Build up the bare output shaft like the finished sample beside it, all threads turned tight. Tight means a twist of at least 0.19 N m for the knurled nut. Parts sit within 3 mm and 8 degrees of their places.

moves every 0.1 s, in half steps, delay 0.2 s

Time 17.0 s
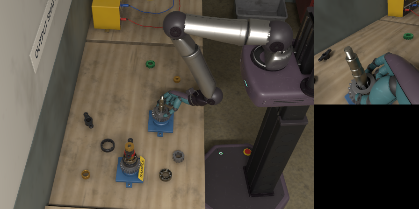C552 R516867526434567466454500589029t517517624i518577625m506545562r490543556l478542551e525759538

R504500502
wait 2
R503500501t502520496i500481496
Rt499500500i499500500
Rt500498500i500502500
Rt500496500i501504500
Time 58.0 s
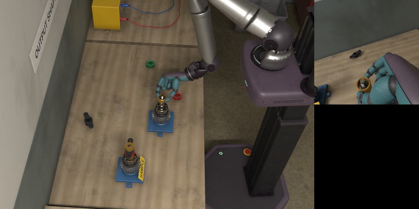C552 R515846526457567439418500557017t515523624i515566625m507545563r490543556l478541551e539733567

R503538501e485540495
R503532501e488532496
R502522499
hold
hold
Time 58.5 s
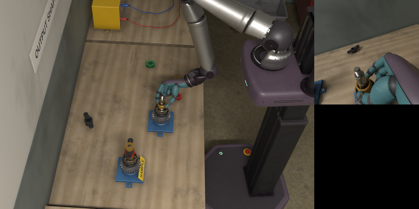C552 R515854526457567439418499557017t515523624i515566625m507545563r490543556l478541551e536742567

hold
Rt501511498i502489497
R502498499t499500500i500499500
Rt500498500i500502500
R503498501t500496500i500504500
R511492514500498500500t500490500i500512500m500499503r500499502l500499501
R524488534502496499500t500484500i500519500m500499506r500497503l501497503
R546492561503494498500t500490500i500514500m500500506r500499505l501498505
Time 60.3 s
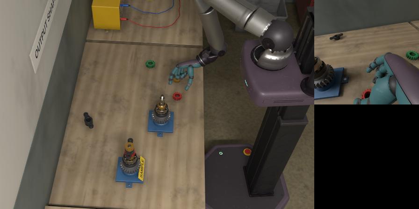C552 R536866565472574438409500541042t515508624i515586626m507544574r490541565l479539559e548750586

R509518514502498499500
hold
hold
hold
R502498499
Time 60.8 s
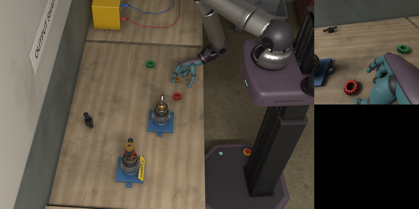C552 R539872571474575439408500539042t515508624i515586626m507544574r490541566l479539560e549754588

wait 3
R502498499
hold
hold
R495506489t499504500i500497500
R491518478500502500500
R484534460t500504500i500497500e483536485
R482546452t500504500i500496500
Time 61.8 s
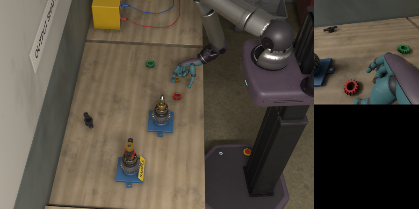C552 R538874569474575439408500539038t515511624i515583626m507544574r490541566l479539560e549755587

R482546452i500496500
R486540459t500503500i500496500
R494526475t500503500i500495500
R497512488t500504500i500495500
Rt500504500i500494500
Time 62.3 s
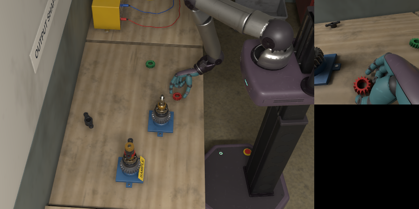C552 R534882561474575439408500540030t515516624i515577626m507544574r490541566l479539560e546763584

Rt500504500i500494500
Rt500504500i500493500
Rt500501500i500498500
Rt501508499i501491498m500500499r500500499l500501499
Rt501516497i502484496m500500497r500500497l501500498
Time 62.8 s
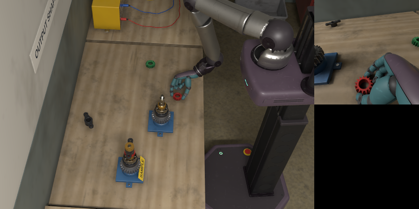C552 R534882561474575439408500540024t515518625i515571626m507544574r490541566l479539560e546763584

Rt502521495i503480494l501500497
Rm500500497r500500497l501500497
Rt502521495i503480494m500500497r500500497
Rm500500497r500500497l500500498
Rm500500497r500500497l500500498
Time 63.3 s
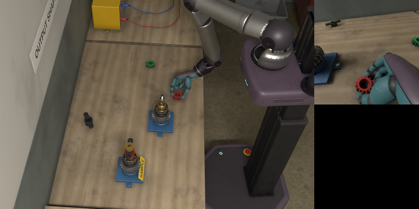C552 R534882561474575439408500540020t515521624i516569625m507544569r490541560l479539555e546763584

hold
R502490499m500500497r500501497l500501498
R501474497501504502500
R495446489501508502500m500500497l500501498
R486420478503514501500r499501498
R476400466503520498500
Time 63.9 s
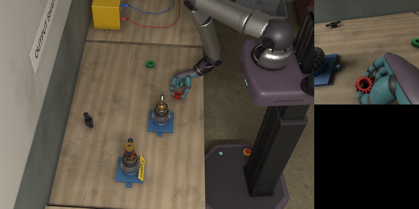C552 R534879561472575440409500542020t515521624i516569625m507544565r490541557l479540552e546760584

R467390452507528496500m500501499r499501499l500501499
R464388442507530496500
R461388435505530497500
R466388434502528499500
R470388434498524501500e505390429
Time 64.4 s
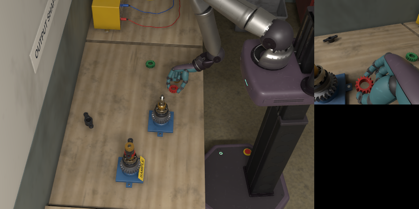C552 R526857552464578449418500557021t515521624i516569625m507545563r489542556l478541551e543737576

R473390432497520502500
R475394426494516506500
R474410422494512506500
R475438419494510506500
R476470425
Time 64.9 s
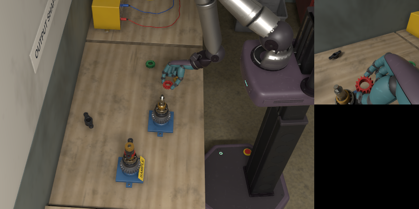C552 R520835537455576453428500569021t515521624i516569625m507545563r489542556l478541551e545714561

R480496439497504502500
R487508461498504501500
R494510480
hold
hold
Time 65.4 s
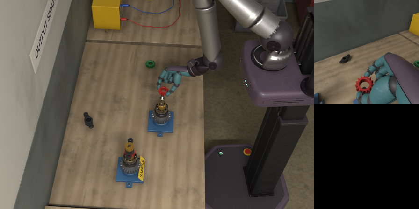C552 R515832526452575454430500572021t515521624i516569625m507545563r489542556l478541551e542713552

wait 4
R501498502
hold
hold
hold
R501514502502494499500
R499530503502488499500
R498552504502486499500
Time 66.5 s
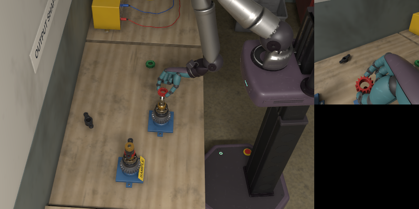C552 R515833526452575454430500572021t515521624i516569625m507545563r489542556l478541551e542714552

R499564503502488499500
R500564500
R502556499
R502546499
R503538501
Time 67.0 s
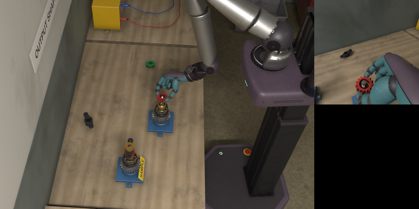C552 R515844526457576451425500566021t515521624i516569625m507545563r489542556l478541551e536727555

R503526501
hold
hold
hold
R501498502t502516497i501485496
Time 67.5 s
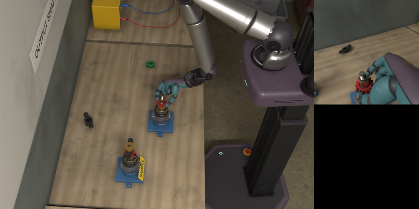C552 R515850526457576451425500566021t515521624i516569625m507545563r489542556l478541551e534733555

Rt500505499i500495499
Rt499499500i500501500
R503494501t500497500i501503500
R508480505501498502500t500496500i501505500
R511460510501494502500t500488500i500514500m500499505r500500503l500500503
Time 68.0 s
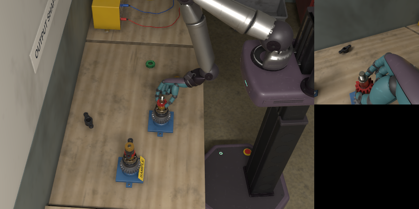C552 R515850526457576451425500566024t516519624i515570625m507545563r489542556l478541551e534732555

R518428514503486501500t499492500i499512500m500498507r500499504l500499503
R518406517503480501500i499507500m500499507r500498507l501498506
R485406514502472503500m500500506r500500504l501499503
R444426512500466504500r500500503l500500503
R400462511500460504500r500500502l500500502
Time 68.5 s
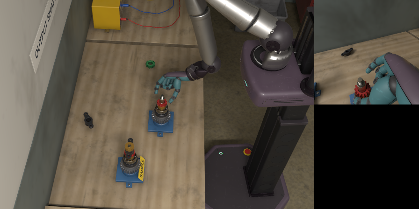C552 R517838528460576449420499560039t515510624i515584625m507543571r490541562l478540556e542716556

R378494516501456502500t500501500
R367518518504456502500m499500501r500500502l501500501e496520524
R366530520506456501500l501500501e481542526
R367536518509460499500r500499501e471554518
R369542514512462497500r500499501e465564512
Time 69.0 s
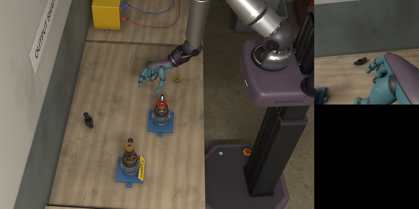C552 R496833530475576440406496534039t515510624i515584626m506543574r490541565l478540559e546712560

R372546510517468497500e457572496
R372552507521472496500
R376556502524476497500
R379562499527478497500
R383566494527482497500
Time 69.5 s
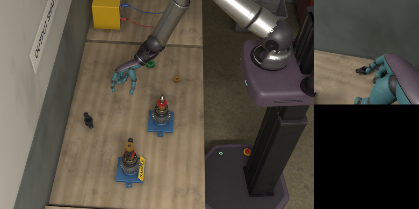C552 R469843533492582443400497509038t515510624i515584626m506543574r490540566l479539559e538726559

R386572492527484497500
R395574488522486498500
R406574486518488498500
R425564486512490500500
R445552487508492502500
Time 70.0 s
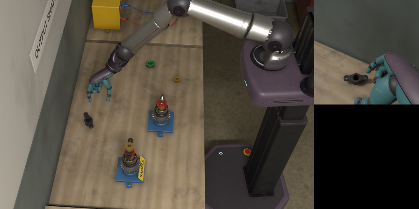C552 R445859533502591458400500495038t515510624i515584626m506543574r490540566l479539559e527749544

R470532490
hold
hold
hold
hold
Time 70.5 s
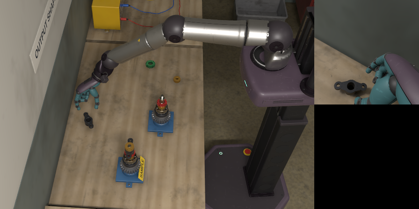C552 R435867531503593463400499491038t515510624i515584626m506543574r490540566l479539559e526763539

hold
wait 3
R505510492t500505500i500495500
R505524485
R506546472501500497500i500495500
R505560466t500504500i500495500
